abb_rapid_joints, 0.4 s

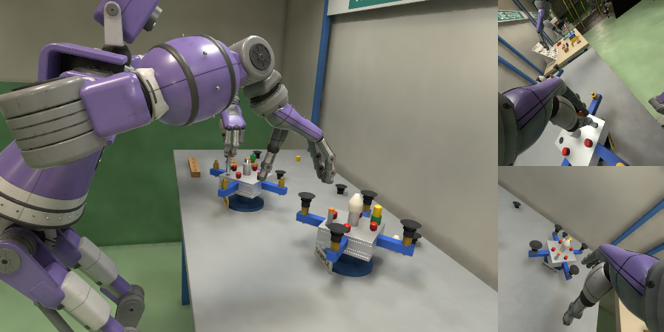R joints 108 94 -63 124 -99 72 -148, 433 -369 250, 0 0 -100, 100 0 0, 96, tips 15 -12 123, 21 106 124, 4 106 125, -13 107 122. L joints 137 53 -112 127 106 -41 -17, 389 59 170, 2 -2 -100, -13 99 -2, 1, tips 15 -38 124, 24 -53 125, 6 -56 126, -10 -42 56. Torso joints 417. Base. Camera 199 -972 468, 23 92 -31, 97 -22 6
T_ROB_R: MoveAbsJ [107.5,93.8,-63.3,123.9,-99.0,72.0,-147.7], vmax, fine, tool0;
T_ROB_R: g_MoveTo 96.0;
T_ROB_R: Set_thumb [15.0,-12.0,123.1];
T_ROB_R: Set_index [21.1,105.7,124.2];
T_ROB_R: Set_middle [4.0,106.2,125.3];
T_ROB_R: Set_ring [-12.5,106.7,121.6];
T_ROB_L: MoveAbsJ [136.8,53.2,-112.1,127.1,105.7,-40.7,-17.1], vmax, fine, tool0;
T_ROB_L: g_MoveTo 1.2;
T_ROB_L: Set_thumb [15.2,-38.4,124.1];
T_ROB_L: Set_index [24.1,-52.9,125.5];
T_ROB_L: Set_middle [6.4,-56.4,125.6];
T_ROB_L: Set_ring [-10.0,-42.1,55.8];
Set_torso [417.2];
Set_base [0.0,0.0,0.0];

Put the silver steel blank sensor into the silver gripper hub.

T_ROB_R: Set_thumb [14.9,-11.9,123.1];
T_ROB_R: Set_ring [-12.6,106.7,121.6];
T_ROB_L: MoveAbsJ [134.8,55.8,-112.5,128.7,103.1,-37.3,-18.4], vmax, fine, tool0;
T_ROB_L: g_MoveTo 0.0;
T_ROB_L: Set_thumb [16.7,-53.0,118.9];
T_ROB_L: Set_index [22.1,-46.5,122.9];
T_ROB_L: Set_middle [5.5,-49.2,122.5];
T_ROB_L: Set_ring [-10.0,-42.2,55.7];
Set_base [0.0,-0.1,0.0];
